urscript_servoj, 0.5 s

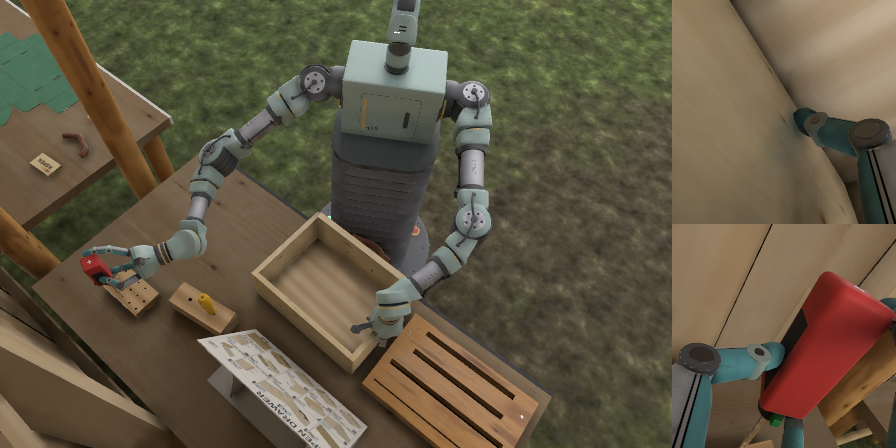R joints 46 50 -45 63 -12 -69 -157, 654 -686 975, 58 -82 0, -82 -58 1, 83, tips 0 -7 139, 64 42 147, -50 41 150. L joints 80 10 -95 53 114 -93 130, 620 74 809, 0 -1 -100, -53 -85 1, 7, tips 0 16 146, 4 -8 143, -5 -8 142. Torso joints 352. Base. Camera 1082 -9 2141, -51 -7 -86, -17 99 2
servoj([0.8030, 0.8675, -0.7779, 1.1036, -0.2029, -1.1996, -2.7315]) # right
rq_move(107) # right
set_thumb([0.000, -0.007, 0.139]) # right
set_index([0.064, 0.042, 0.147]) # right
set_middle([-0.050, 0.041, 0.150]) # right
servoj([1.3883, 0.1673, -1.6592, 0.9275, 1.9823, -1.6158, 2.2667]) # left
rq_move(242) # left
set_thumb([0.000, 0.016, 0.146]) # left
set_index([0.004, -0.008, 0.143]) # left
set_middle([-0.005, -0.008, 0.142]) # left
set_torso([0.352])
set_base([0.000, 0.000, 0.0000])

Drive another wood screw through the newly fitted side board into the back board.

servoj([0.8066, 0.8932, -0.7522, 1.1774, -0.1271, -1.2393, -2.7848]) # right
rq_move(133) # right
set_thumb([0.000, 0.023, 0.109]) # right
set_index([0.039, 0.016, 0.152]) # right
set_middle([-0.026, 0.010, 0.150]) # right
servoj([1.3924, 0.1688, -1.6631, 0.9410, 1.9820, -1.6174, 2.2806]) # left
rq_move(247) # left
set_thumb([0.000, 0.018, 0.147]) # left
set_index([0.006, -0.009, 0.143]) # left
set_middle([-0.007, -0.009, 0.142]) # left
